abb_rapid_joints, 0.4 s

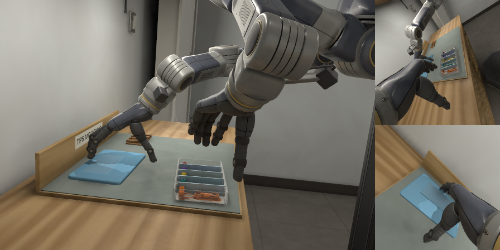R joints -20 81 -90 45 50 -65 67, 583 188 51, -1 1 -100, 99 14 0, 96, tips 15 -26 115, 21 119 115, 4 120 117, -13 120 113, -28 116 94. L joints 15 109 113 91 -97 -115 -164, 349 394 145, 8 -18 -98, -40 89 -20, 96, tips 15 12 123, 21 -106 124, 4 -106 125, -13 -107 122, -28 -104 102. Torso joints 497. Base. Camera 359 977 313, 9 -97 -21, -99 -11 8
T_ROB_R: MoveAbsJ [-20.5,81.0,-89.9,44.6,50.1,-65.4,66.8], vmax, fine, tool0;
T_ROB_R: g_MoveTo 96.0;
T_ROB_R: Set_thumb [15.5,-25.9,115.2];
T_ROB_R: Set_index [21.1,119.1,115.3];
T_ROB_R: Set_middle [4.0,119.9,116.8];
T_ROB_R: Set_ring [-12.5,120.2,113.0];
T_ROB_R: Set_little [-27.8,115.8,93.5];
T_ROB_L: MoveAbsJ [15.4,109.2,112.6,90.7,-97.1,-115.3,-163.7], vmax, fine, tool0;
T_ROB_L: g_MoveTo 96.0;
T_ROB_L: Set_thumb [15.1,12.0,123.1];
T_ROB_L: Set_index [21.1,-105.7,124.2];
T_ROB_L: Set_middle [4.0,-106.2,125.3];
T_ROB_L: Set_ring [-12.5,-106.9,121.5];
T_ROB_L: Set_little [-28.1,-104.4,102.2];
Set_torso [497.1];
Set_base [0.0,0.0,0.0];

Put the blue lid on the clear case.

T_ROB_R: MoveAbsJ [-25.0,80.9,-88.5,32.6,49.8,-65.6,67.7], vmax, fine, tool0;
T_ROB_R: Set_thumb [15.3,-26.2,115.5];
T_ROB_R: Set_index [20.4,119.6,115.8];
T_ROB_R: Set_middle [4.0,119.2,116.8];
T_ROB_R: Set_ring [-12.6,120.0,113.0];
T_ROB_R: Set_little [-28.4,117.4,92.2];
T_ROB_L: MoveAbsJ [15.3,109.2,112.6,90.8,-97.1,-115.4,-163.8], vmax, fine, tool0;
Set_base [0.0,0.2,0.0];
